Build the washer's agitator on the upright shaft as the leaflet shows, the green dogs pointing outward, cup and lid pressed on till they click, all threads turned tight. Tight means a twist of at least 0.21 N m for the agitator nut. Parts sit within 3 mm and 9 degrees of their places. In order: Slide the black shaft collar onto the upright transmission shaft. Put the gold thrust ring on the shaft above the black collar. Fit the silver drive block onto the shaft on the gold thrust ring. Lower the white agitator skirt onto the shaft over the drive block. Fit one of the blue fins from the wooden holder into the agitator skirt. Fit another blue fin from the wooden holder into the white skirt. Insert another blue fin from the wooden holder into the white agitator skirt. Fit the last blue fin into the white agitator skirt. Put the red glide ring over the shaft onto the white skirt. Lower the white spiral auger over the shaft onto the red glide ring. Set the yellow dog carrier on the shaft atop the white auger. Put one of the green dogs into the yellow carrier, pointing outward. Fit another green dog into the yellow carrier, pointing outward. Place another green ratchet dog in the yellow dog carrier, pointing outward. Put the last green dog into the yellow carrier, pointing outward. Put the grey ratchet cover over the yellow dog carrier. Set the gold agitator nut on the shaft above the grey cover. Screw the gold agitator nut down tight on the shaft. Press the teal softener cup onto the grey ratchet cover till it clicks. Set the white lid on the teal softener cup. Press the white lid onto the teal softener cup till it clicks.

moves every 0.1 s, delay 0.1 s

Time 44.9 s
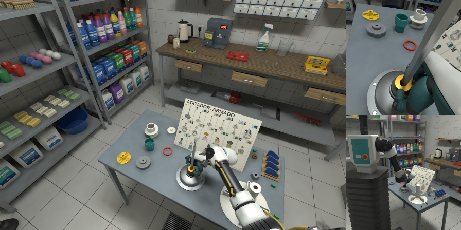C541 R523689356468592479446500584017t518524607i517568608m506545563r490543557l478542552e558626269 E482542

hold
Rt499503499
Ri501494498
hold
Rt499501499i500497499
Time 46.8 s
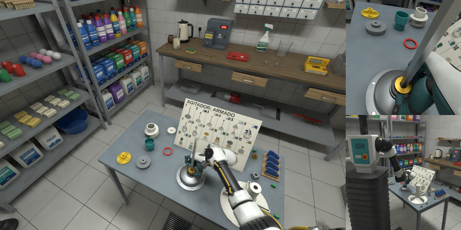C541 R523691357468593480446500584031t515514607i516577607m506543574r490540564l478540559e557626271 E482542

R515471509t501502499
R511475507t502503499l500499500
hold
hold
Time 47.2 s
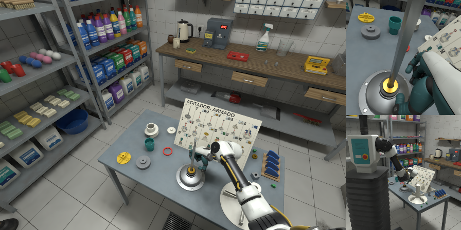C541 R528683360468593480446500584028t516516607i516577607m506543574r490540566l479539559e563624272 E482542

R499498499
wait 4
R500499500
hold
hold
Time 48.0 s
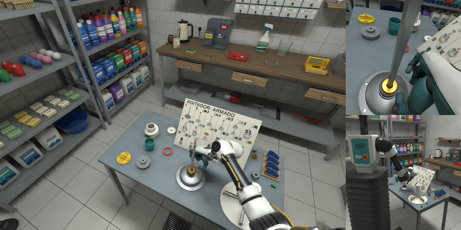C541 R528682360468593480446500584027t517518606i516577607m506543574r490540566l478539559e563624272 E482542

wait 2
Rt500498504i500503506m500500504
Rt503491513i501512515m499505523
Rt500481517i502522516m498528544
Rt497476512i504523509m498552543
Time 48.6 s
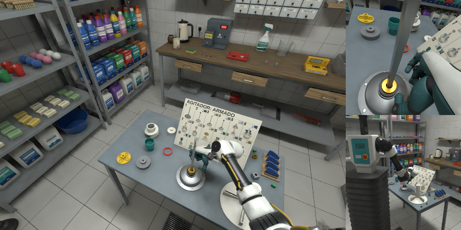C541 R529682360468593480446500584033t517514612i516582616m507543582r490540566l478539559e563623272 E482542

Rt498481504i506512503m498551525
Rt499489499i506506499m503536506
Rt500496499m503517500
hold
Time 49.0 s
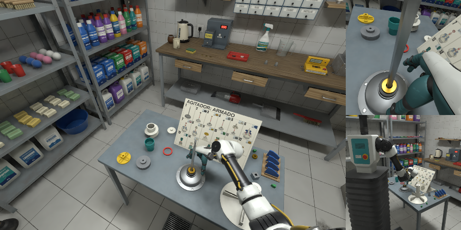C541 R529682360468593480446500584096t516490624i522604625m504599626r490540566l478539559e563623272 E482542

R502498499t499506501i500493501m500493500
R518498496501501498500t499512501i500484501m500488500
R537498493502503496500t500514501i500485501m500488500
R552499490502504495500t500512500i500488500m500488500
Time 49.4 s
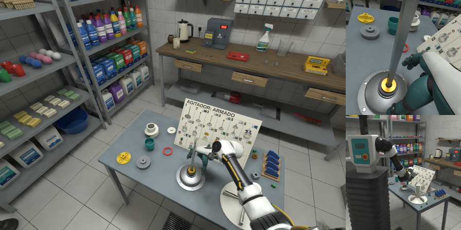C541 R531681360469593480446500584088t515495624i524597625m506598625r490540566l478539559e565623271 E482542

R557499488502505495500t500511500i500488500m500488500
R559500487501505494500t500512500i500488500m500488500
R558500486501505493500t500505500i500498500m500498500
R557500486501505493500t501519498i499493499m500492499r500500498l501501499
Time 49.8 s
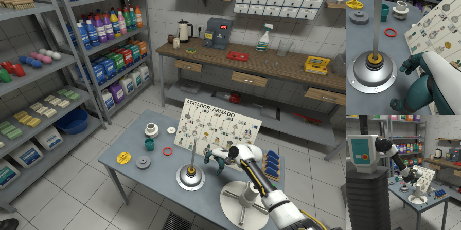C541 R549682357473595484451501587060t515508625i524582625m506585625r490540566l478539559e581618265 E482542

R556501486501505492500t500503500i500498500m500496500r500500501l501500500
R557502486501505492500t500501500i500498500m500498500r500500501
R557502486501505492500m500499500r500500501l500500501
R558502487501505492500m500499500
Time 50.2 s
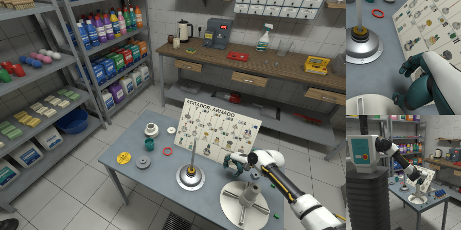C541 R574683351483598487458505591044t515518624i524577625m506578625r490540566l479539559e595609260 E482542

R558503490502506492500
R557504496504508492500
R555505503506509492500
R547506513507509492500
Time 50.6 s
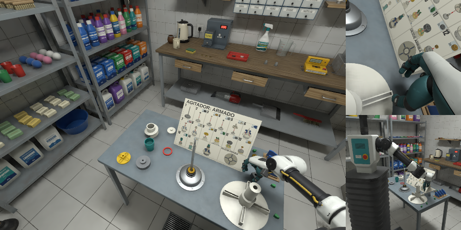C541 R596684347492599490466506594045t515517624i524577625m506577625r490540566l479539560e603600258 E482542

R536507520507508493500
R520505517505505495500
hold
R499498502
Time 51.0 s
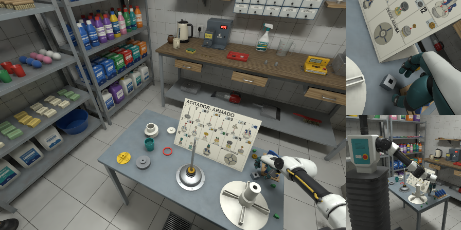C541 R612687353499600499476501597045t515517624i524577625m506577625r490540566l479539560e601602261 E482542

hold
hold
hold
hold
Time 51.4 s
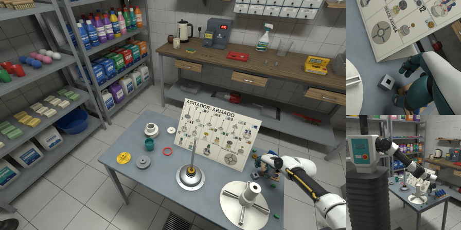C541 R612687353500600500476501597045t515517624i524577625m506577625r490540566l479539560e601602261 E482542

R497498500
hold
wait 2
R495509500501502500500t500501500
R491520501501504500500i500499500
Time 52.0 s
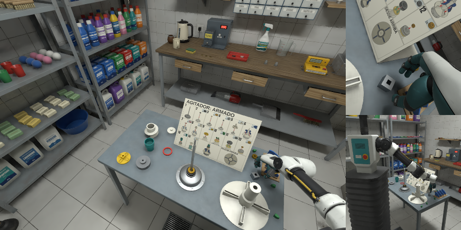C541 R612687354500600500476500597045t515517624i524577625m506577625r490540566l479539560e601602261 E482542

R488525501500504500500
R490521501500503500500
R493517500
R496513499
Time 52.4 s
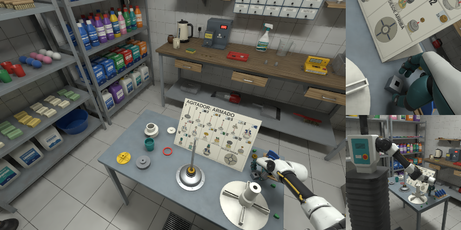C541 R609696354500600500480500598044t515517624i524576625m506577625r490540566l479539560e594609263 E482542

R498507500
hold
hold
hold
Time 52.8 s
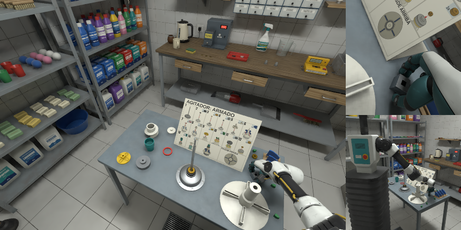C541 R608700354500600500481500598044t515517624i524576625m506577625r490540566l479539560e591611265 E482542

hold
hold
R499497499
hold
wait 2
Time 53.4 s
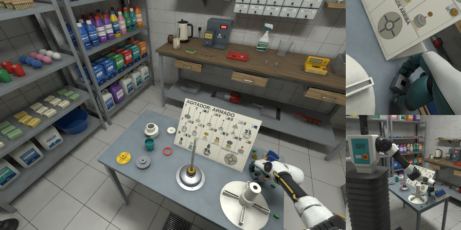C541 R608700354500600500481500598044t515517624i524576625m506577625r490540566l479539560e591611265 E482542

Rt500512500i500488500m500489500
hold
Rt500512500i500488500m500488500
Rt500500499i500499500m500501500
Rt501507498i499498499m500499499r500500499l500500499
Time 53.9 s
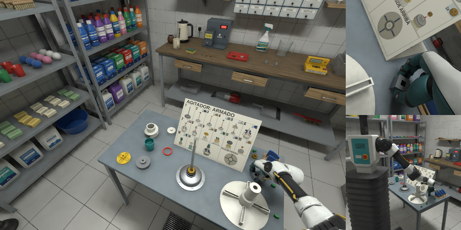C541 R608700354500600500481500598027t515525625i524567626m506567626r490540566l479539560e591611265 E482542

Rt501514496i499495498m500496498r500500497l500500497
Rt502517495i499492497m500493497l501500497
Rt501515496r500500497
Rt502516496i499490498m499492498r500500497l501501498
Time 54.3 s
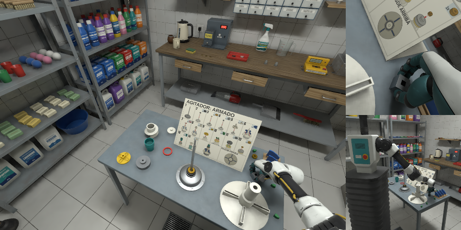C541 R608700354500600500481500598025t515527624i524567625m507568625r490540564l479539557e591611265 E482542

Rm499492498l501500498
Rr500500497l500500498
Rr500500497l500500498
hold
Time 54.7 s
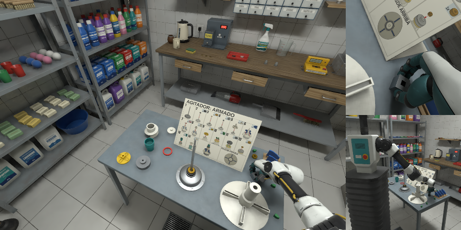C541 R608700354500600500481500598025t515527624i524566626m506567625r490540561l479539555e591611265 E482542

R499496499t502517495r500501497l500501498
R499485499
R497472499
R485462496502497499500r500501499l500501499
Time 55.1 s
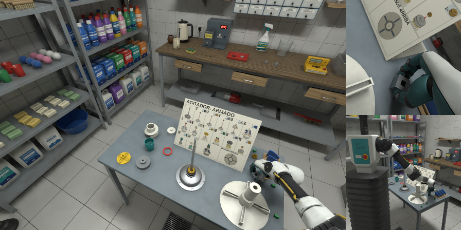C541 R608698354500600500481500598025t515527624i524566626m506567625r490541557l479540552e592610264 E482542

R469461493503494499500
R451472500504494500500
R441487511r499501499
R435502517500499501500
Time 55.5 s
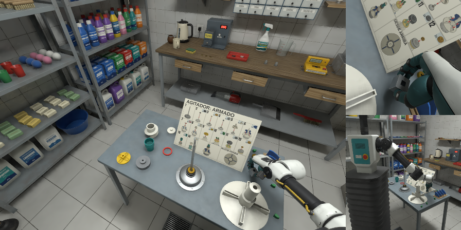C541 R599686353501600504475497597025t515527624i524566626m506567625r490541557l478541551e599605255 E482542

R434509517498501501500
R434513513497502501500
R435513509497503501500
R436511506498504500500
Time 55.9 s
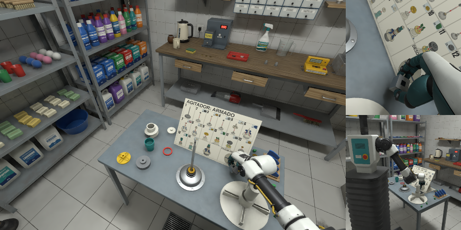C541 R575689359500600502476498597025t515527624i524566626m506567625r490542556l478541551e582619258 E482542

R443507505499504500500
R463503504500503500500
R484500502
hold
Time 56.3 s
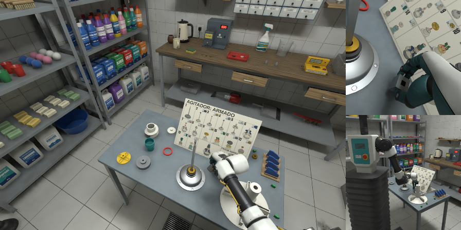C541 R554692362499600500481500598025t515527624i524566626m506567625r490542556l478541551e564627260 E482542

hold
hold
hold
R499498499
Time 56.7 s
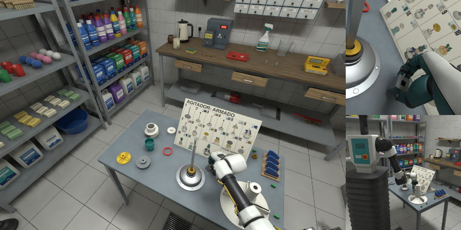C541 R553693362499600500481499598025t515527624i524566626m506567625r490542556l478541551e563627260 E482542

hold
R500499499
hold
hold
R499498499500500499500
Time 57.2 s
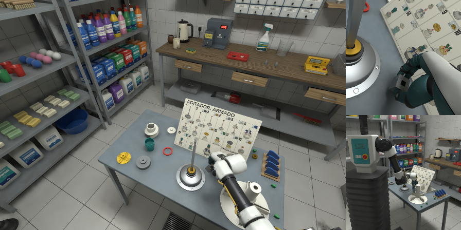C541 R554693362499600501481499598025t515527624i524566626m506567625r490542556l478541551e563627260 E482542

R499499499
R499507500
R499516500501500500500
R499518500
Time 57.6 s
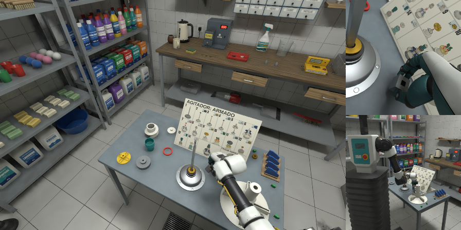C541 R554694362500600501481499598025t515527624i524566626m506567625r490542556l478541551e562627260 E482542

R499513500
R499506500
hold
R499498499
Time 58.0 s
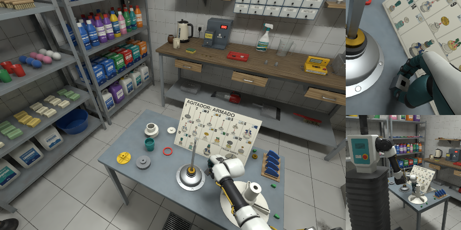C541 R554700362500600501481499598025t515527624i524566626m506567625r490542556l478541551e560628262 E482542

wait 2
Rt500508498i499495499m500496499
Rt500501500i500499500m500499500
Rt500498500i500502500m500502500
Rt500496500i500504500m500504500
Rt500492500i500511500m500510500r500499502l500499502
